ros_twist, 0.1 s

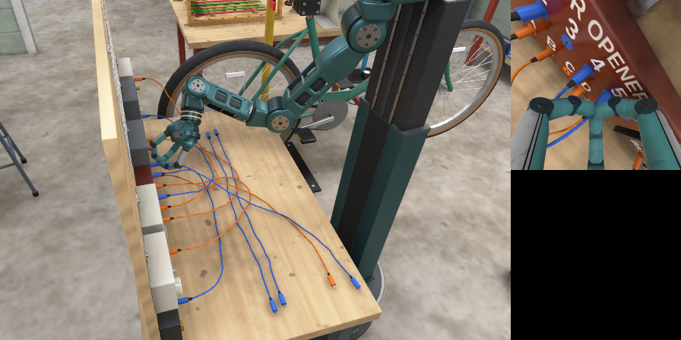R 637 -95 125, 69 4 -72, 25 -95 19, 1, tips 0 -10 137, 5 3 134, -9 5 138. Base. Camera 796 858 938, -33 -67 -66, -91 41 5

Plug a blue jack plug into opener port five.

twist: {linear: {x: -0.018, y: 0.001, z: 0.000}, angular: {x: 0.00, y: 0.00, z: 0.00}}
gripper: {position: 0.000}
thumb: {thumb_x: 0.000, thumb_y: 0.000, thumb_z: 0.000}
index: {index_x: 0.000, index_y: 0.000, index_z: 0.000}
middle: {middle_x: -0.010, middle_y: 0.000, middle_z: 0.006}
cmd_vel: {linear: {x: 0.000, y: 0.000}, angular: {z: 0.00}}
